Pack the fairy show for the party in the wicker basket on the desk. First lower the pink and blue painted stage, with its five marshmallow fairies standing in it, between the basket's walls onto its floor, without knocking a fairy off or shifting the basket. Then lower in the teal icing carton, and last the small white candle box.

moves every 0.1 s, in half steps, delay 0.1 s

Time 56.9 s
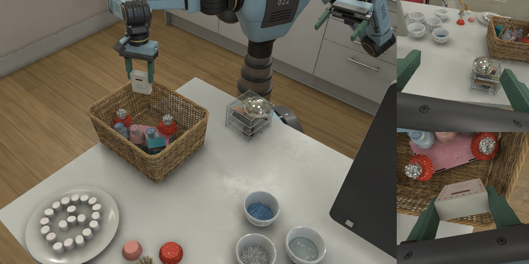C545 R453674482496599488404500528060e430640556 L603640499437533430428508569110e674684560

R500520500
R502538501
R502554501
R502568501
R500578500e501506508
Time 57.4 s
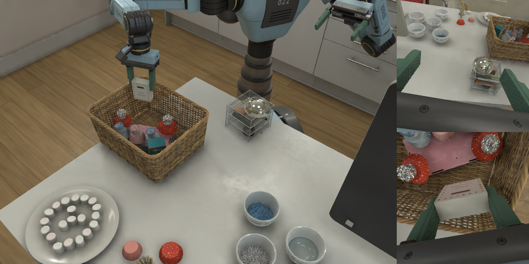C545 R453683482496599488404500528060e430640558 L603640500437533430428508569110e674684560

R500584500e499508504 Le499502494
R500584500e502506501
R500574500e500502497 Le498498503
R500562500e501500493
R500546500e501500493
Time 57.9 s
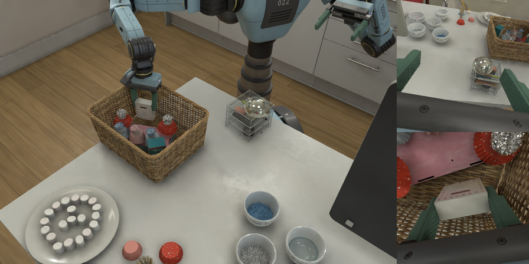C545 R453705483497599488404500528060e430641559 L603640499437533430428508569110e673684559

R500532500e501500493
R500522500e501506496
R500518500e501506496
R500516500e500500497
R500514500500500500514
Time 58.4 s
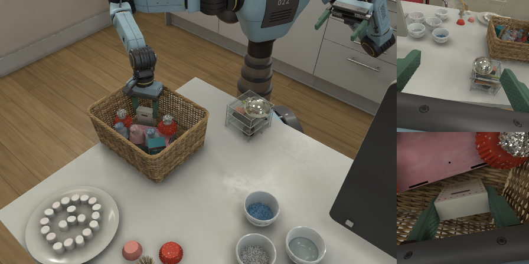C545 R453713483497599488404500528060e430642558 L603640499437533430428508569110e673684560

R500508500
hold
R500500500
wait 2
R500492500
R500480500
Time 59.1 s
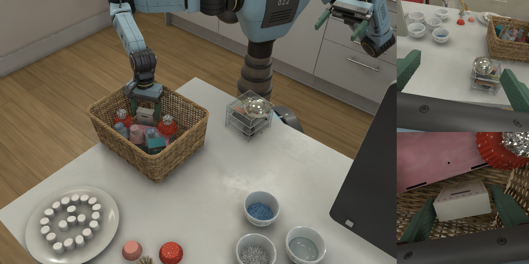C545 R453714483497599488404500528074e430641557 L603640499437533430428508569110e673684560

R500462500
R500448500
R500434500e500500510
R500426500e499502507
R501416498496500502500e501502506
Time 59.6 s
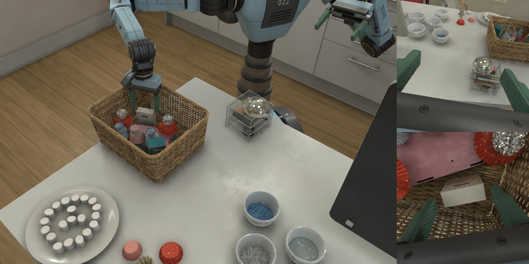C545 R453703482497599488404500528074e430641559 L603640499437533430428508569110e673684560

R500410497489500504536e500502513
R498412496478500506500e503504522
R498418493471500508500e504508528
R497420490467500510500e503510532
R497424490467500510500e504510528
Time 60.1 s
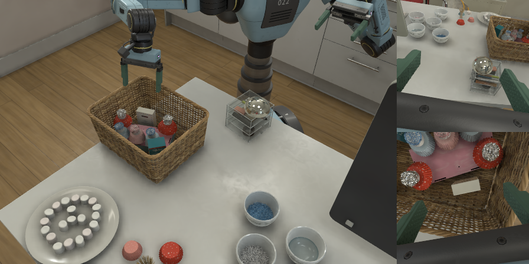C545 R453679481492596473404500528110e430642564 L603640500437533430428508569110e673684560

R498432493471500508500e503514522
R496442495477500507500
R498460496484500505500
R500476497490500503500
hold
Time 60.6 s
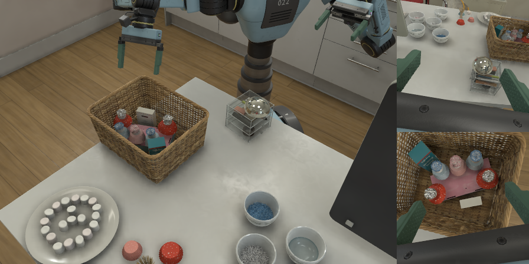C545 R452662480486586451404500528110e431644569 L603640500437533430428508569110e673684559

hold
R500500500500500500500
R500500500
hold
hold
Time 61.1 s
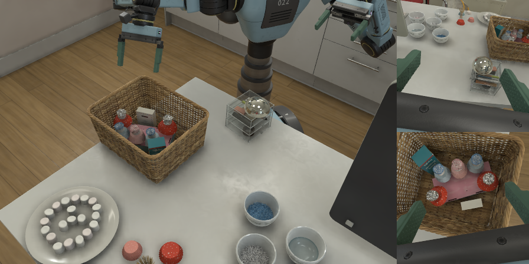C545 R452661480485585449404500528110e431644570 L603640500437533430428508569110e673684559

hold
hold
hold
hold
hold
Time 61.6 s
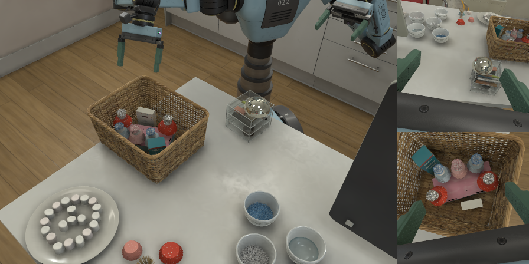C545 R452661480485585449404500528110e431644570 L603640500437533430428508569110e673684559

done
